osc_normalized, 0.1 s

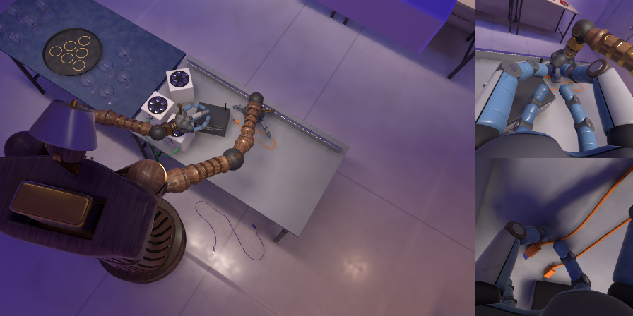R 764 -572 797, 0 0 -100, -87 48 0, 12, tips 0 -17 178, 141 0 162, -2 14 175, -142 0 161. L 619 -321 1066, 70 -67 -24, -8 -42 90, 34, tips 0 27 179, 27 0 179, 0 -27 179, -27 0 179. Base. Camera -277 -612 2877, 35 3 -93, 22 -97 5

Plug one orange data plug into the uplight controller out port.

[0.000, 0.000, 0.000, 0.000, 0.000, 0.000, 0.67, 0.000, -0.009, 0.004, 0.000, 0.000, 0.000, 0.001, 0.011, 0.007, 0.000, 0.000, 0.000, 0.000, 0.000, 0.000, 0.000, 0.000, 0.000, 0.65, 0.000, 0.000, 0.000, 0.000, 0.000, 0.000, 0.000, 0.000, 0.000, 0.000, 0.000, 0.000, 0.000, 0.000, 0.000]
